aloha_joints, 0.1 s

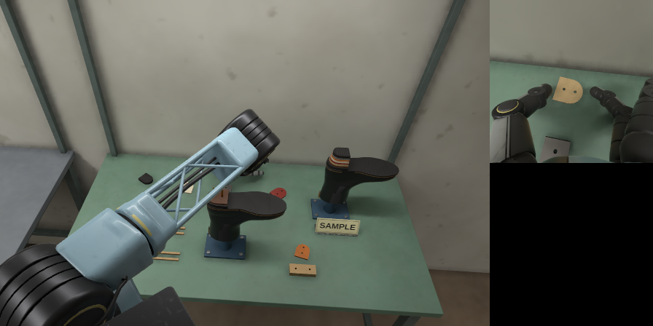R joints 73 89 30 70 -9 -14 52, 651 -719 44, 59 -41 -69, -57 -82 0, 69, tips 0 -47 175, 30 125 157, 0 45 178, -30 125 157. Torso joints 781. Base. Camera -291 -71 1151, 58 -44 -69, -58 -82 4
[1.272, 1.549, 0.519, 1.227, -0.161, -0.247, 0.914, 0.45, 0.000, -0.047, 0.175, 0.030, 0.125, 0.157, 0.000, 0.045, 0.178, -0.030, 0.125, 0.157, 0.781, 0.000, 0.000, 0.000]

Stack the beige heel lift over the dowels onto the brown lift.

[1.272, 1.561, 0.523, 1.215, -0.166, -0.244, 0.913, 0.44, 0.000, -0.045, 0.176, 0.030, 0.125, 0.157, 0.000, 0.043, 0.178, -0.030, 0.124, 0.157, 0.781, 0.000, 0.000, 0.000]
